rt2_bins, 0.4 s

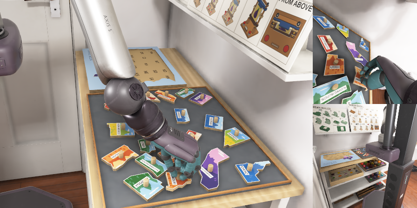R 445 -435 40, 5 -2 -100, 92 -39 5, 3, tips 16 37 124, 24 56 126, 6 55 125, -10 40 61, -21 39 56. Base. Camera 165 -879 511, 37 79 -49, 92 -39 6

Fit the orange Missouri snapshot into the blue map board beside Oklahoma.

0 133 154 140 128 128 130 255 128 128 128 128 128 128 128 128 128 128 129 126 128 128 126 128 128 128
